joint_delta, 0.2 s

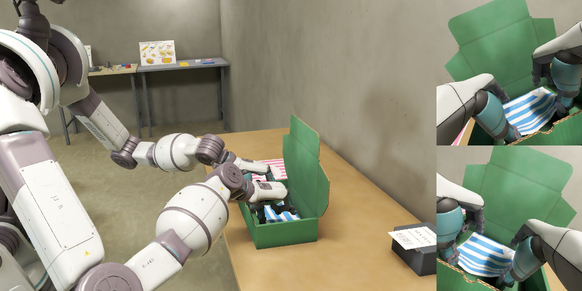R joints 45 38 -52 112 5 -60 65, 690 -71 57, 28 20 -94, 96 1 28, 54, tips 22 7 157, 22 109 158, 8 55 91. L joints 36 28 -41 112 0 -63 55, 686 45 56, 29 -19 -94, -96 -1 -29, 52, tips 21 -7 156, 22 -104 158, 9 -54 87. Torso joints 521. Base. Camera 396 -1004 666, 12 93 -36, 99 -15 -5

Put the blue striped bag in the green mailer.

R509501502502527489493523t499484497i500515497m500500502 L509500502503521482494526t500516498i499479497m500499505 B500500500
